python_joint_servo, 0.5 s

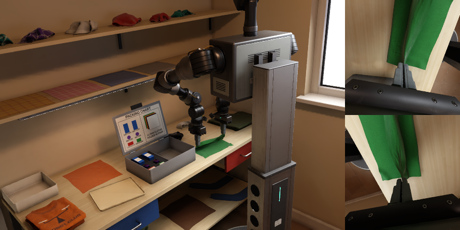R joints 67 14 -117 88 -57 -21 66, 419 -122 852, 0 0 -100, 99 13 0, 2. L joints 68 7 -123 87 -53 -20 88, 401 88 843, 0 0 -100, -99 -13 0, 2. Torso joints 938. Base. Camera -1119 1072 1746, 82 -44 -36, -50 -86 -7
right.servo_j([1.165, 0.236, -2.041, 1.538, -0.988, -0.375, 1.152])
right.gripper.move(0.002)
left.servo_j([1.184, 0.121, -2.146, 1.524, -0.931, -0.357, 1.532])
left.gripper.move(0.002)
torso.move(0.938)
base.move(0.000, 0.000, 0.000)

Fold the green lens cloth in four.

right.servo_j([1.063, 0.239, -2.095, 1.549, -0.905, -0.477, 1.164])
right.gripper.move(0.000)
left.servo_j([1.092, 0.103, -2.178, 1.506, -0.884, -0.436, 1.513])
torso.move(0.939)
